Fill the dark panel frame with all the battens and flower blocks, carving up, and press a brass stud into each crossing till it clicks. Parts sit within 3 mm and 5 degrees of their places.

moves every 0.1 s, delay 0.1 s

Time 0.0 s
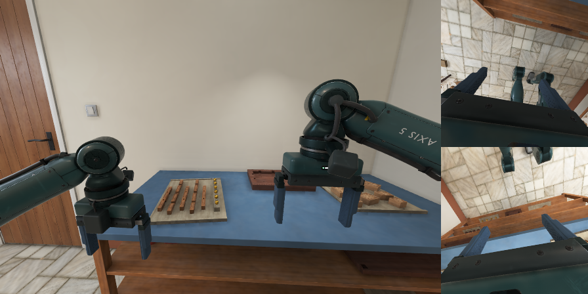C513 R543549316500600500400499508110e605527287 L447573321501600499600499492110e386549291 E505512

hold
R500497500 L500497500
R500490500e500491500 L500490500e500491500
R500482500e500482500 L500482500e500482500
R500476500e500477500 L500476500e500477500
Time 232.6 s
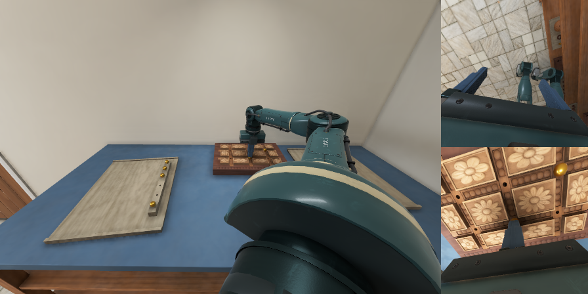C530 R538604413500600500600500499000e571541345 L405583209500600500555500584110e405542135 E443530

hold
R499506500
R499508500
R500511500
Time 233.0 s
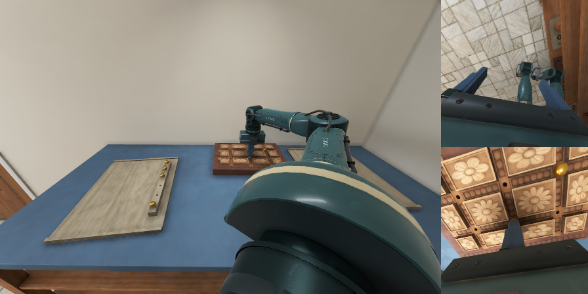C530 R538605413500600501600500499000e571541346 L405584209500600500555500584110e405542136 E443530

R500513500
hold
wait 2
R500500500
R498489499499500500536
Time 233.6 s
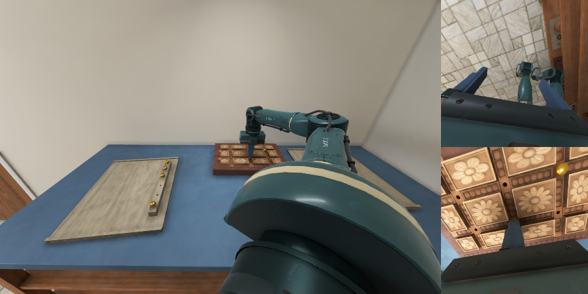C530 R538605414500600501600500499000e571541346 L405584209500600500555500584110e405542136 E443530

R491483494499499500500
R483483486500498500500
R470489477500496500500
R460492470500495500500
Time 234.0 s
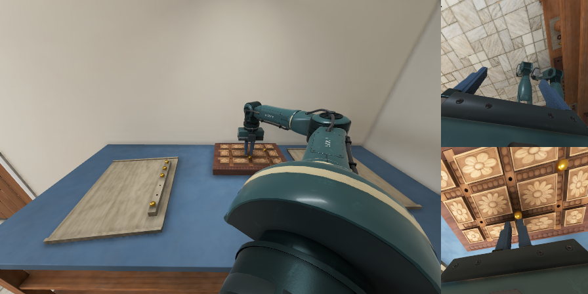C530 R534599410500600500600500500018e572540345 L405583209500600500555500584110e405542135 E443530

R453493465500494500500
R451495463500494500500
R450497463499494500500
R450498463499494500500
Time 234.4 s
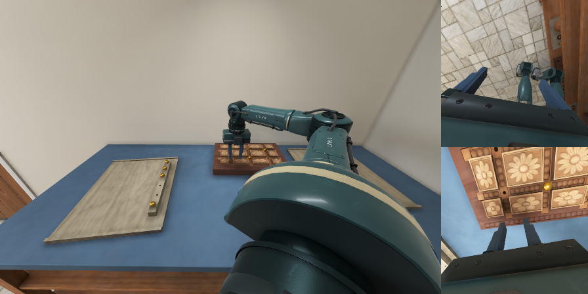C530 R515596396500600501600500508036e571540345 L405583209500600500555500584110e405542135 E443530

R450498463500494500500
R451498463500495500500
R451499463499495500500
R450500464499494500500e467509515
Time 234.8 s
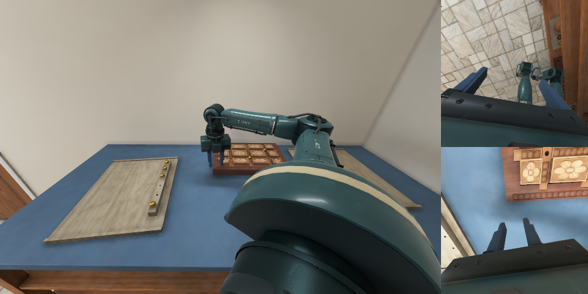C530 R494595380500600500599500517036e563545350 L405583209500600500555500584110e405542135 E443530

R450500464500494500500e464507513
R450499464500494501500e458507512
R451502463500494500500
R451502464500494500500
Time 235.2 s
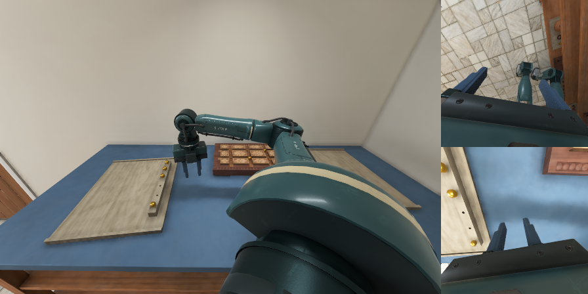C530 R472595365500600500597500525036e547549356 L405584209500600500555500584110e405542135 E443530

R452502464499494501500
R455503467499495501500
R462504473500496500500
R471504479500496500500
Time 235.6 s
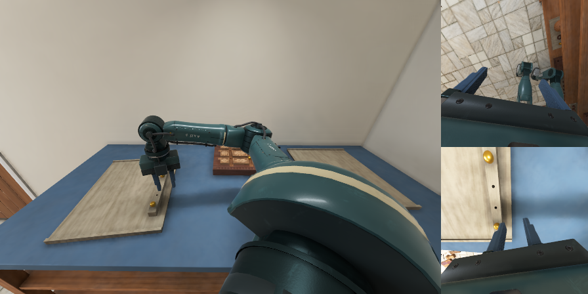C530 R451596350500600500594500534036e526553358 L405584209500600500555500584110e405542135 E443530

R482505487
R491505493
R497504497
hold
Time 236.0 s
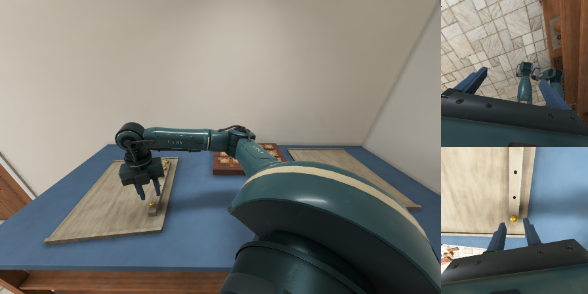C530 R443598343500600500593500537036e516555357 L405584209500600500555500584110e405542135 E443530

hold
hold
hold
R500505499500500500492
R500511498
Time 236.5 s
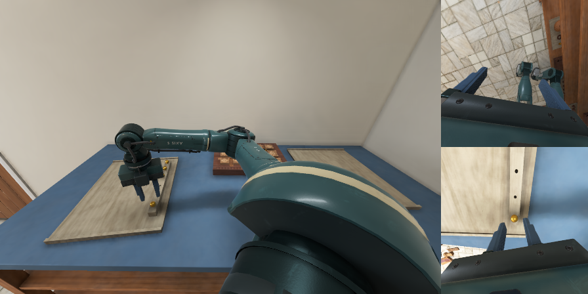C530 R442599343500600500593500537036e516556357 L405584209500600500555500584110e405542135 E443530

R500517498
R500519499
R500515500
R500510500
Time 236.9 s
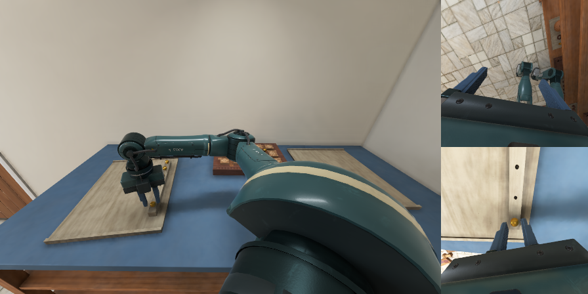C530 R442606342500600500593500537028e517558356 L405584209500600500555500584110e405542135 E443530

R500505500
hold
hold
R500500500500500500481
hold
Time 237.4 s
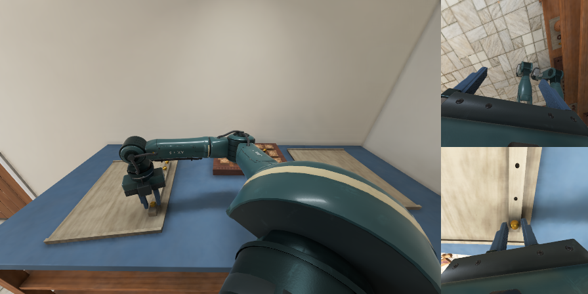C530 R442608342500600500593500537028e517559356 L405584209500600500555500584110e405542135 E443530

hold
hold
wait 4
R500495500
R500489500
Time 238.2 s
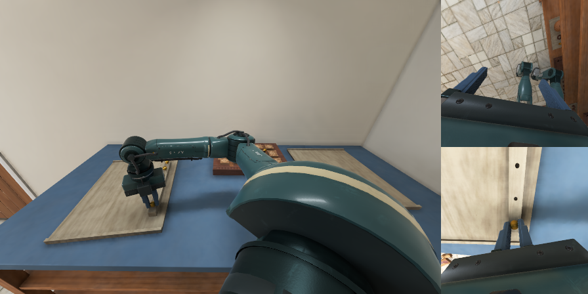C530 R442608342500600500593500537016e517559356 L405584209500600500555500584110e405542135 E443530

R500485500
R500483500
R500481500
R501479501
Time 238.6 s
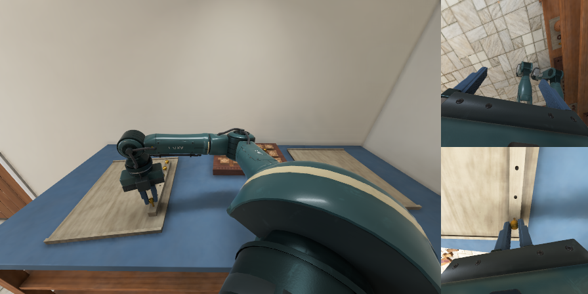C530 R442602343500600500593500537016e516557356 L405584209500600500555500584110e405542135 E443530

R509479506
R521480513
R536482521
R548485528
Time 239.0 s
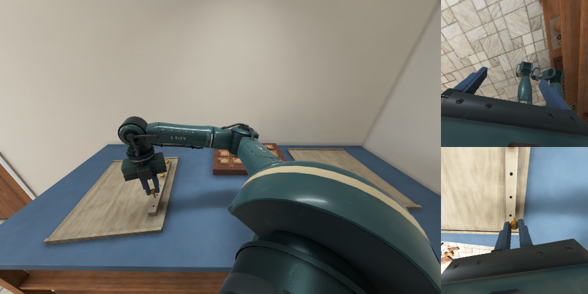C530 R447593345500600500593500537016e520553357 L405584209500600500555500584110e405542135 E443530

R553490531
R555492532
R555494533
R555495533
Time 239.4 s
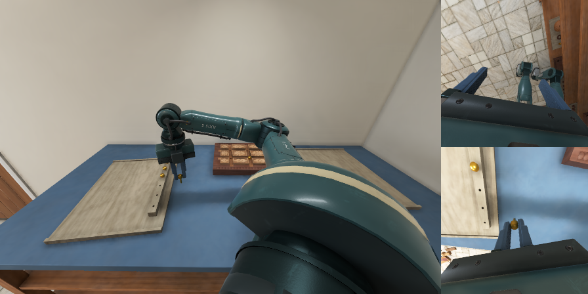C530 R468588358500600500593501537016e543549357 L405584209500600500555500584110e405542135 E443530

R554496532
R554497532
R555499532
R555499533
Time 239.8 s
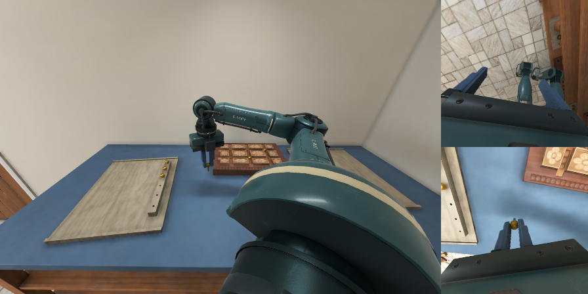C530 R492586372500600500593500537016e564543350 L405584209500600500555500584110e405542135 E443530

R555500533e529491481
R554501533
R554501533
R555502533
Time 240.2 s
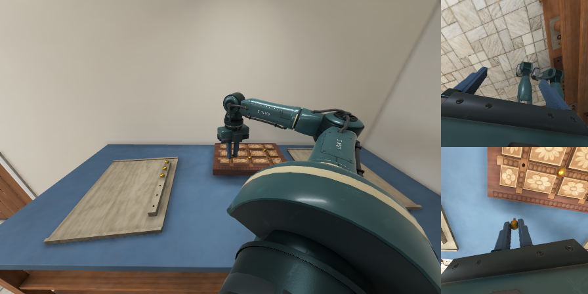C530 R516586386500600500593501537016e576539341 L405584209500600500555500584110e405542135 E443530

R555504533
R554505533
R553507532500499500500
R551509531
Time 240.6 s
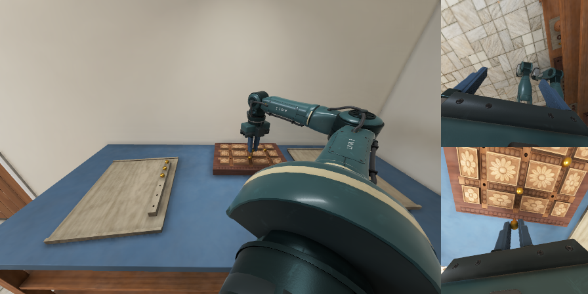C530 R540588400500600500593500537016e581536337 L405583209500600500555500584110e405542135 E443530

R543511527
R533513521
R520514513
R509513507
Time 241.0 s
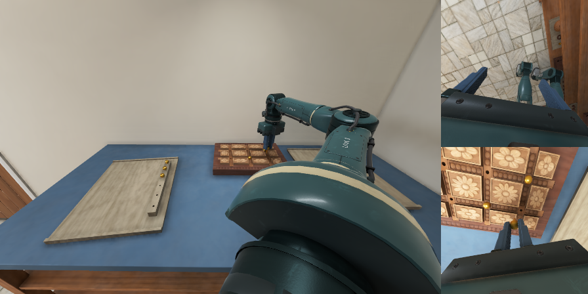C530 R559593411500600499593501537016e579537338 L405583209500600500555500584110e405542135 E443530

R503510503
R500508500
R499506500
R499505500
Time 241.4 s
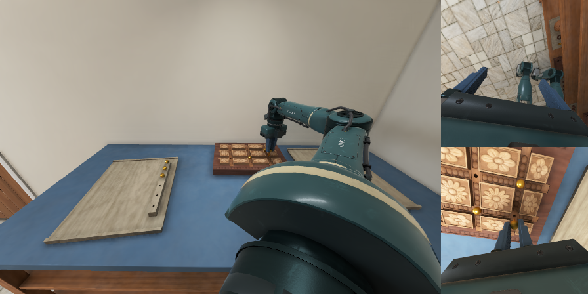C530 R562597413500600500593500537016e578537339 L405583209500600500555500584110e405542135 E443530

hold
hold
R500500500
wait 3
R501504500
